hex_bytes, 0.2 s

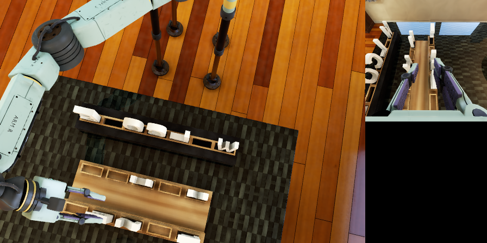R -202 802 -13, 69 70 -16, -22 0 -97, 36. Base. Camera 1745, 1 97 24, 100 -1 0

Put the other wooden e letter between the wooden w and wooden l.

7808DB884800800800B2D800800800
